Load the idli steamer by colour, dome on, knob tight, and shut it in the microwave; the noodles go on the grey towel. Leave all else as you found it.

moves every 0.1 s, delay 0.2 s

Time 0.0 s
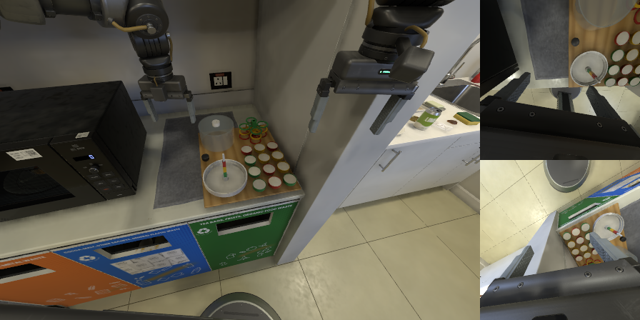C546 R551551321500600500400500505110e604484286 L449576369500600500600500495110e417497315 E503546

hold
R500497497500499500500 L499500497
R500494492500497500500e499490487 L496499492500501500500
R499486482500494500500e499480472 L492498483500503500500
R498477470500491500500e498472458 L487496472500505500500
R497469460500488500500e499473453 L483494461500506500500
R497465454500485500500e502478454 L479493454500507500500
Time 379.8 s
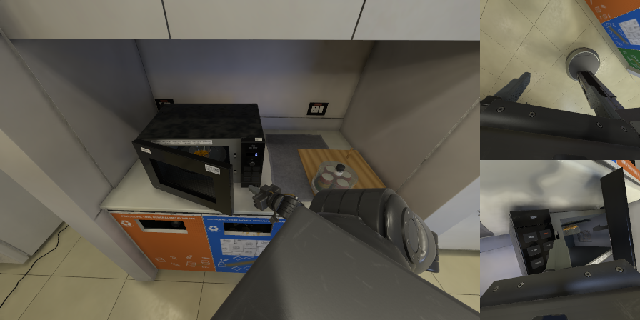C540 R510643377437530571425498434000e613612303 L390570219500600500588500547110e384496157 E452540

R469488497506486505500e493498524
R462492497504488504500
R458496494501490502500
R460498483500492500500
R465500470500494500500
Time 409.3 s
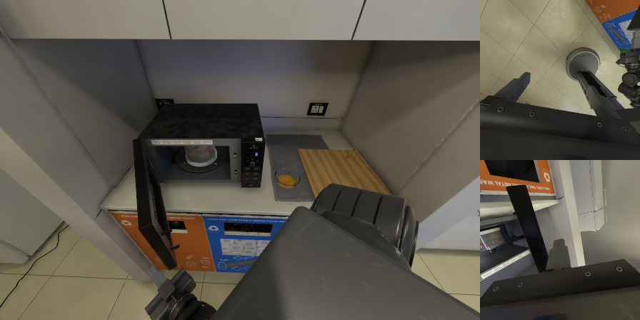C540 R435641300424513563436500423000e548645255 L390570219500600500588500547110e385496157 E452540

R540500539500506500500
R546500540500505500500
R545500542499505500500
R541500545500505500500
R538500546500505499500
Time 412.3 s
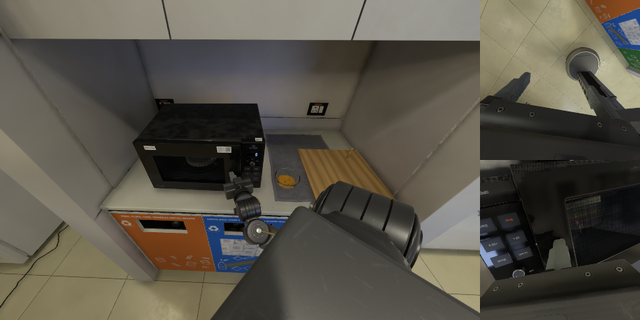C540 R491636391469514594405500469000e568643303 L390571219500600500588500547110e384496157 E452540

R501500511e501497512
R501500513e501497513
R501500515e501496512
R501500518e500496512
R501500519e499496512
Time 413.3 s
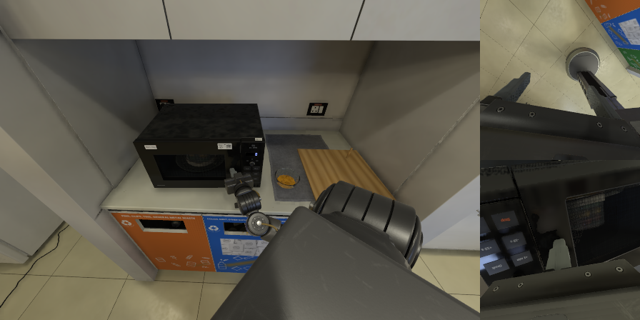C539 R491636398468514594405500468000e570640311 L390570220500600501588500547110e384496158 E452540

hold
R501500508
R502500500
R503499485500500500500
R503499467500499500540
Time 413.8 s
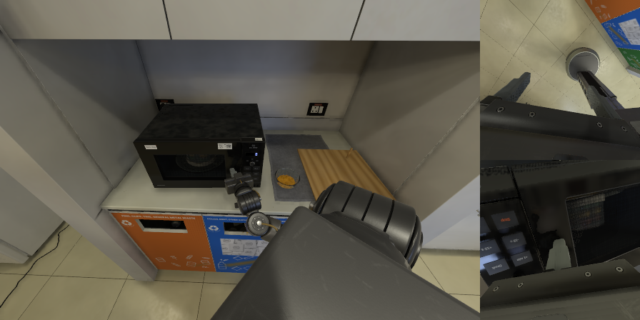C540 R492636396469514594405500469000e570641308 L390570219500600500588500547110e385496156 E452540

R503498452500498500540
R503497445501498500540
R503497443501497500540
R503499446500498500540
R503499452500498500540
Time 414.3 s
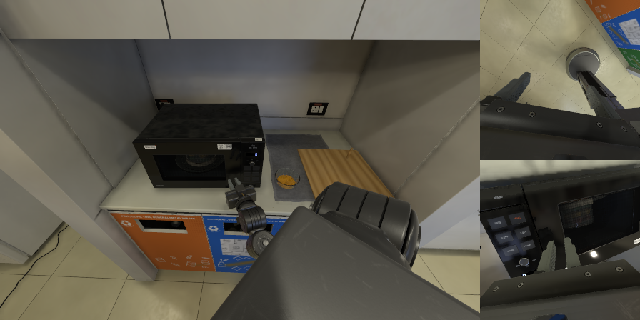C540 R493635374465514593406500465033e573643290 L390570219500600500588500547110e384496157 E452540

R502499457500498500540
R501499468500499500528e507496474
R501499479e504497484
Re503498493
R500500498
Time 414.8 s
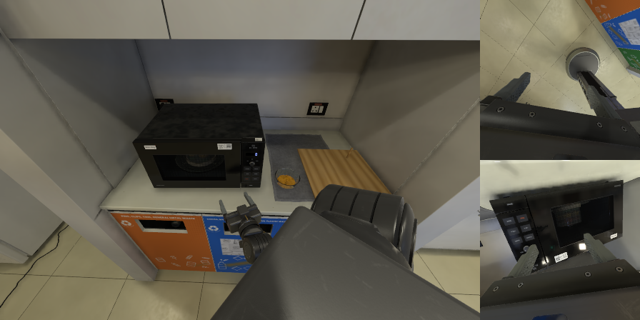C540 R494635355463514592407500463090e575642272 L390570219500600500588500547110e384496157 E452540

R500500501
R500500500500499501500
hold
hold
hold
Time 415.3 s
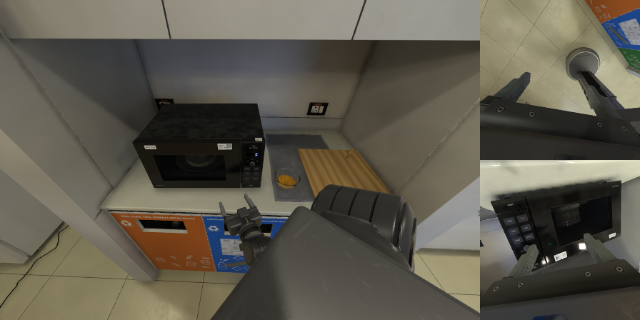C540 R494635354463514592407500462090e576642272 L390571219500600500588500547110e384496157 E452540

hold
hold
hold
hold
hold
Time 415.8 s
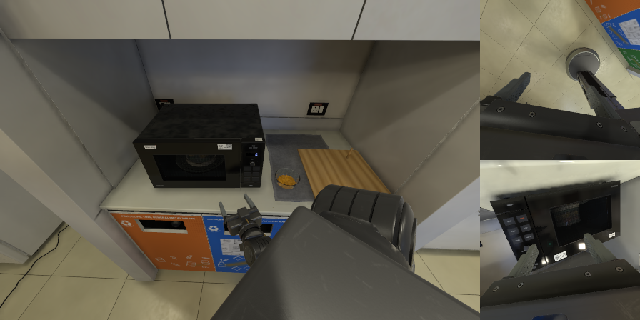C540 R494635354463514592407500462090e576642272 L390570219500600500588500547110e384496157 E452540

hold
hold
hold
hold
hold
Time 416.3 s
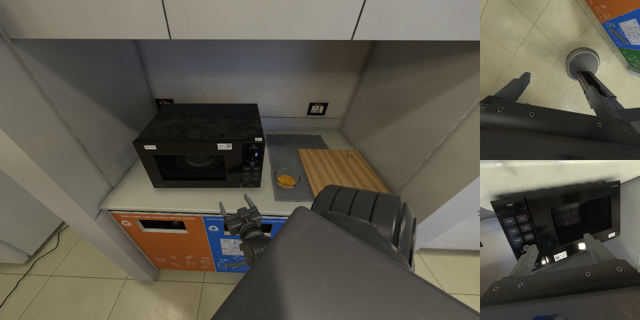C540 R494635354463514592407500462090e576642272 L390570219500600500588500547110e384496157 E452540

done
